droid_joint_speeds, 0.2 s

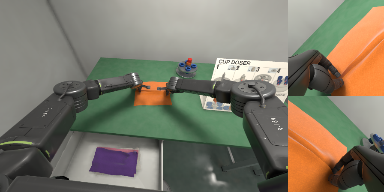R joints 81 20 -114 69 -129 45 -103, 648 -106 862, -1 0 -100, 100 -3 -1, 0, tips 13 32 104, 14 46 104, 6 37 57, -8 34 51, -18 34 46. L joints 72 18 -97 63 46 -49 63, 659 81 862, -1 0 -100, -100 4 1, 0, tips 13 -32 103, 14 -47 105, 6 -36 57, -8 -34 51, -18 -33 46. Torso joints 775. Base. Head 5 50. Camera 129 6 1440, 64 6 -77, 9 -100 0

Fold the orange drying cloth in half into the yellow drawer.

[0.00, 0.00, 0.00, 0.00, 0.00, 0.00, 0.00, 1.00, 0.000, 0.000, 0.000, 0.000, 0.000, 0.000, 0.004, -0.005, 0.003, 0.000, 0.000, 0.006, -0.002, -0.005, 0.003, 0.00, 0.00, 0.00, -0.01, 0.00, 0.00, 0.00, 1.00, 0.000, 0.000, 0.000, 0.000, 0.000, 0.000, 0.000, 0.002, 0.009, 0.000, -0.002, 0.005, -0.004, -0.001, 0.008, 0.000, 0.000, 0.000, 0.00, 0.00, 0.00]
